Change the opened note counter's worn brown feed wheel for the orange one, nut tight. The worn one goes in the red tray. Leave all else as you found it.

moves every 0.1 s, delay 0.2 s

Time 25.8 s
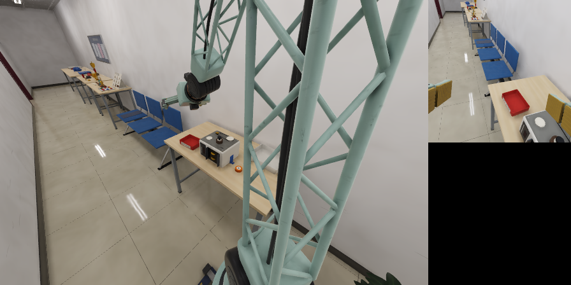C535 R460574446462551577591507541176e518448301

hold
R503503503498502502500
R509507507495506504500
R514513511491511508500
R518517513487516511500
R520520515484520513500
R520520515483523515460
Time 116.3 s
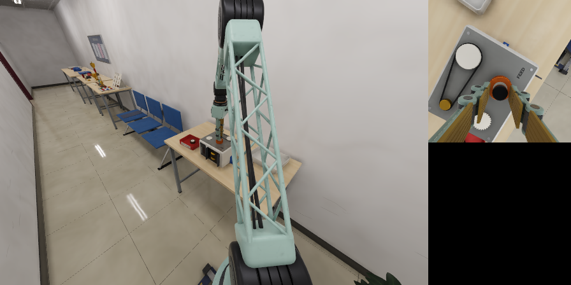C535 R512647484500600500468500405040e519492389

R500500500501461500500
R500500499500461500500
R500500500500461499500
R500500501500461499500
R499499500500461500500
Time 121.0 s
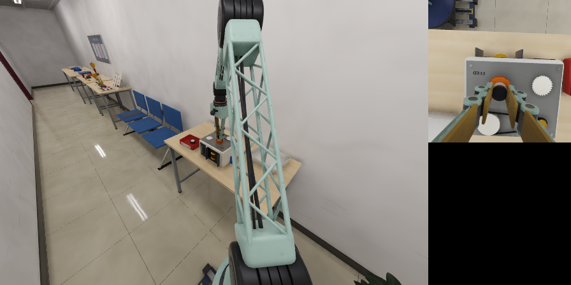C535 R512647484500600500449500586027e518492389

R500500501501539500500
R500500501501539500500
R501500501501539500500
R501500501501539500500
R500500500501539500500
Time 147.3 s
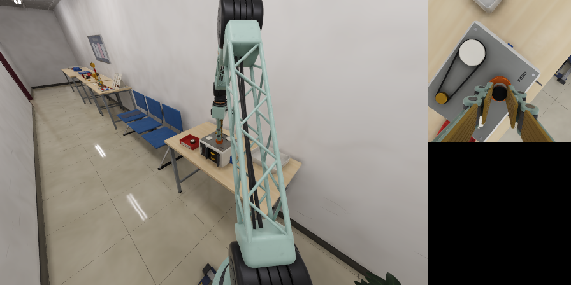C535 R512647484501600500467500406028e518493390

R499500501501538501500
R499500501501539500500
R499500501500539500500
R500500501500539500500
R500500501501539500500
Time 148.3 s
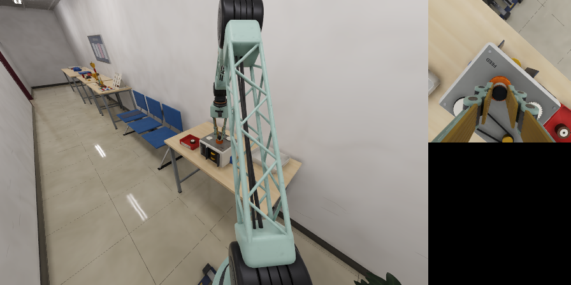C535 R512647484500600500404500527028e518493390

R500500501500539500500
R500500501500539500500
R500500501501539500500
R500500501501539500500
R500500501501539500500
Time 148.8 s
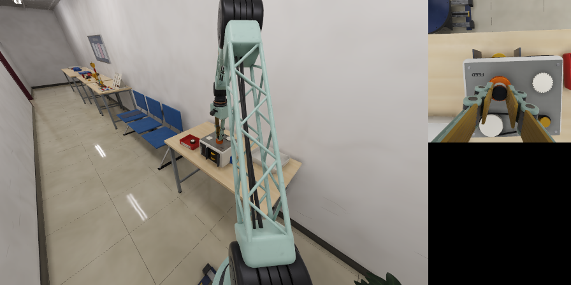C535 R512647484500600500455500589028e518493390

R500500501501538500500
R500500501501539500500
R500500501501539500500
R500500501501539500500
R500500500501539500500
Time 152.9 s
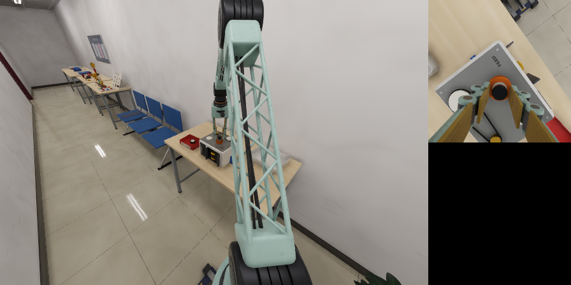C535 R512648484500600500400500495040e519493389

hold
hold
hold
hold
hold
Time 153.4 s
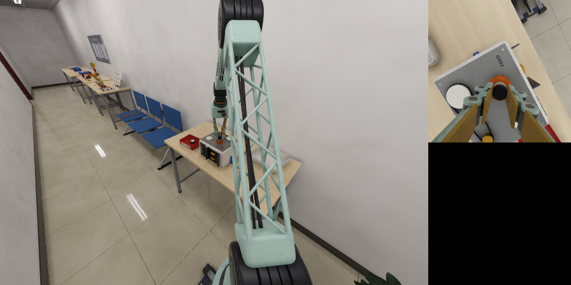C535 R512648484500600500401500485027e518493389

R500500500500517500500
R500500500500533500500
R500500500500539500500
R500500500500539500500
R499500500500538500500
R499500500500538500500
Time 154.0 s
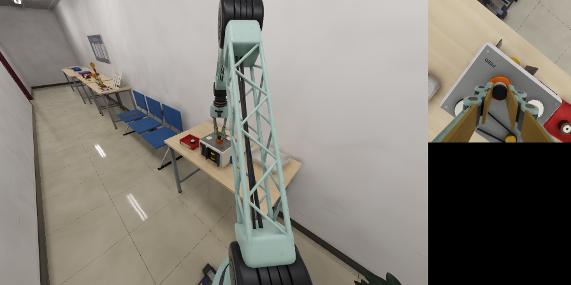C535 R512648484500600500405500533027e518493389

R499500500500539500500
R499500500500539500500
R499500500500539500500
R499500500500539500500
R499500500500539500500
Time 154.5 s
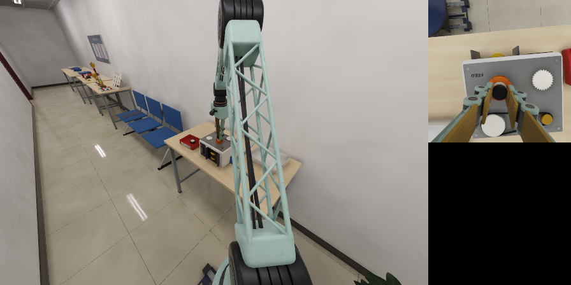C535 R512648484500600500453500588027e518493389

R499500500500538500500
R499500500500538500500
R499500501500539500500
R499500501500539500500
R499500501500539500500
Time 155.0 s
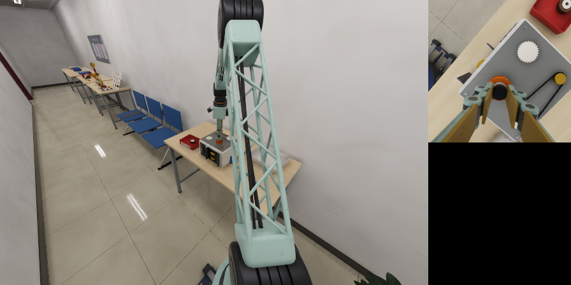C535 R512648484500600500526500597027e518493389

R499500501501540500500
R500500501501540500500
R500500500500533501500
R500500500500525501500
R500500500500516500500
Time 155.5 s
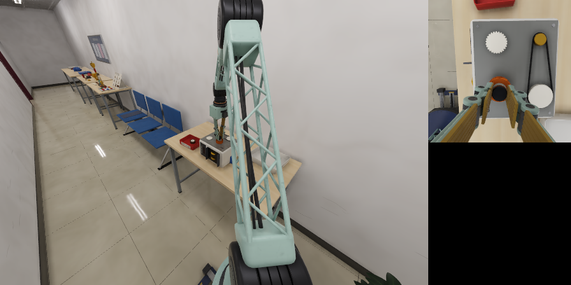C535 R512648484500600500586500551028e518493389

hold
hold
R500500500500501500518
hold
hold
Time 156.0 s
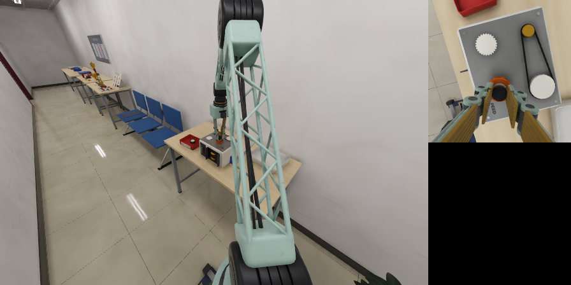C535 R512648484500600500592500539028e518493390

hold
R500499500
R500492500
R500483500
R500476498505500500500
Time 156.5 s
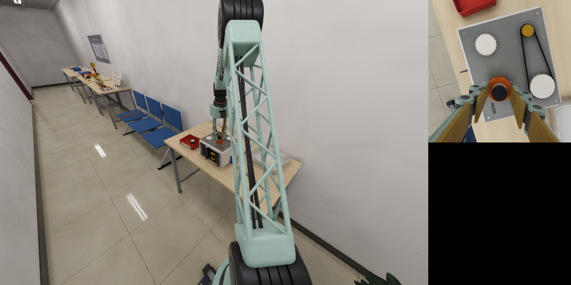C535 R512647484500600500592500538046e518493389

R500473497511500501540
R500471495515500501540
R501473496517500501540
R500475496518500502540
R500475495518500502538
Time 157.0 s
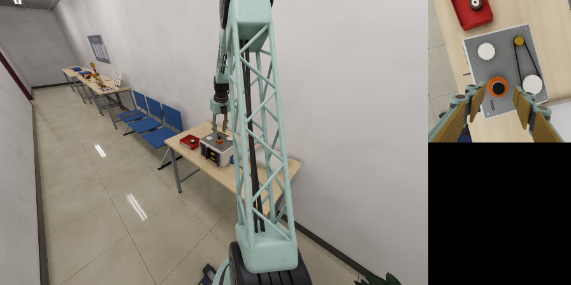C535 R512634483499598517592494538065e519481377

R501476495517500501500
R500477495515500501500
R500480495511500501500
R500485496507500501500
R500492499504500500500
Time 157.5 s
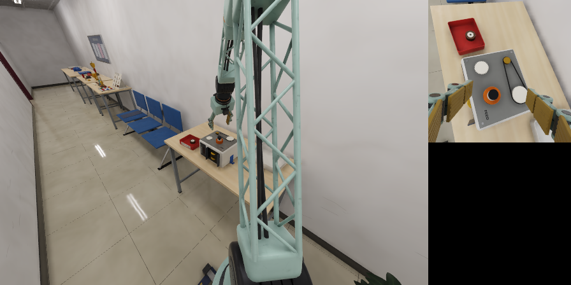C535 R512621481497588547593485534110e521467356

R501497500
R500500500
hold
hold
hold
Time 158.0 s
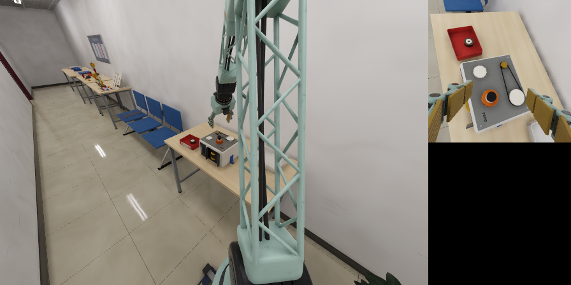C535 R512618480497585552593483533110e521464350

hold
hold
hold
hold
hold
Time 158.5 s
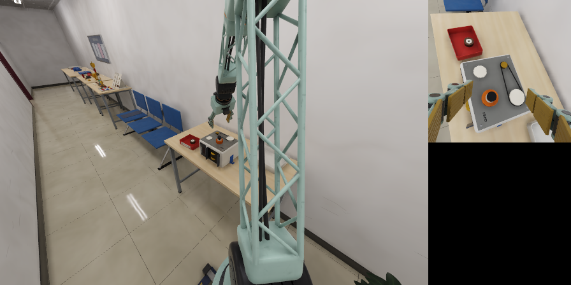C535 R512618480497586552593483533110e521464350

done
